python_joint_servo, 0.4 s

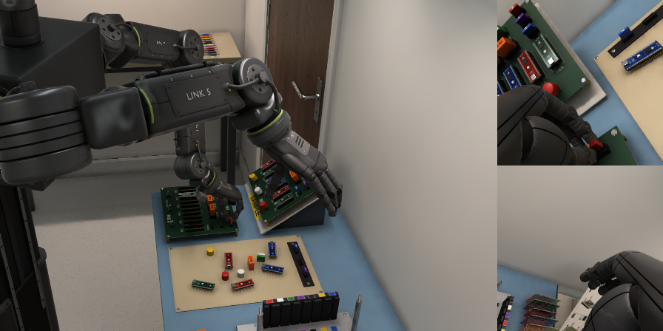R joints 122 34 -112 104 79 -67 73, 560 -100 502, 0 0 -100, 100 0 0, 81, tips 13 -10 103, 18 89 104, 3 90 105, -11 90 102, -24 88 86. L joints 43 69 -115 104 -14 -55 136, 318 397 46, 2 2 -100, -86 -51 -3, 0, tips 12 -34 105, 21 -46 105, 6 -47 105, -9 -36 47, -18 -35 42. Torso joints 923. Base. Camera 640 -829 1020, -19 82 -54, 97 24 3
right.servo_j([2.128, 0.594, -1.959, 1.816, 1.380, -1.169, 1.276])
right.gripper.move(0.081)
right.move_thumb(0.013, -0.010, 0.103)
right.move_index(0.018, 0.089, 0.104)
right.move_middle(0.003, 0.090, 0.105)
right.move_ring(-0.011, 0.090, 0.102)
right.move_little(-0.024, 0.088, 0.086)
left.servo_j([0.754, 1.202, -2.009, 1.808, -0.238, -0.959, 2.375])
left.gripper.move(0.000)
left.move_thumb(0.012, -0.034, 0.105)
left.move_index(0.021, -0.046, 0.105)
left.move_middle(0.006, -0.047, 0.105)
left.move_ring(-0.009, -0.036, 0.047)
left.move_little(-0.018, -0.035, 0.042)
torso.move(0.923)
base.move(0.000, 0.000, 0.000)

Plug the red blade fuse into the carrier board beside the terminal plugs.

right.servo_j([2.127, 0.593, -1.959, 1.815, 1.380, -1.169, 1.276])
left.servo_j([0.746, 1.187, -2.006, 1.791, -0.238, -0.959, 2.381])
left.move_thumb(0.014, -0.052, 0.097)
left.move_index(0.018, -0.036, 0.102)
left.move_middle(0.005, -0.038, 0.101)
